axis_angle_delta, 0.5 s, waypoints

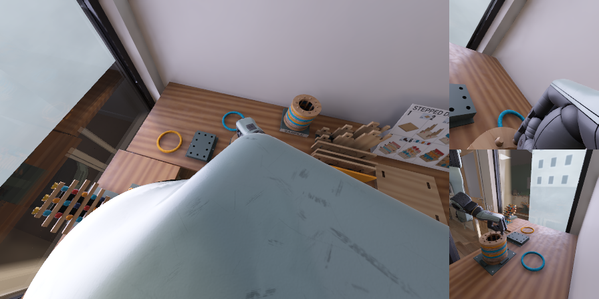R 220 -438 993, 21 -17 -96, 76 -59 27, 0, tips 27 52 97, 23 57 149, 8 52 90, -14 48 80. Base. Head -57 64. Camera 62 -48 1673, 24 -37 -90, -84 -54 0

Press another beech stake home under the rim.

position: 0.0 1.5 0.6; rotation: 0.78 0.62 -0.03 1.4; thumb: 0.1 0.1 0.0; index: -0.1 0.3 0.1; middle: 0.0 0.0 0.0; ring: 0.0 -0.1 0.0
base: 0.0 0.0 0.0
